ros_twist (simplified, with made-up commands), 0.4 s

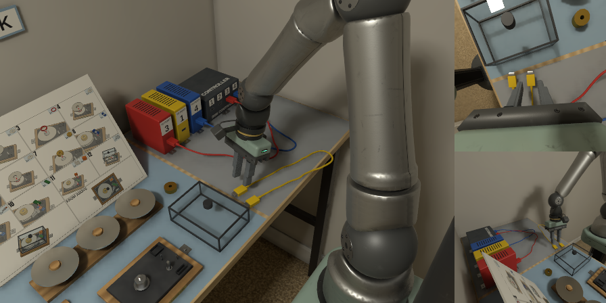R 401 -102 53, 4 20 -98, 97 -23 0, 30. Base. Camera -43 452 725, 51 -58 -64, -78 -63 -5

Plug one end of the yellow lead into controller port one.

twist: {linear: {x: -0.002, y: 0.000, z: -0.080}, angular: {x: 0.01, y: -0.02, z: -0.02}}
gripper: {position: 0.030}
cmd_vel: {linear: {x: 0.000, y: 0.000}, angular: {z: 0.000}}
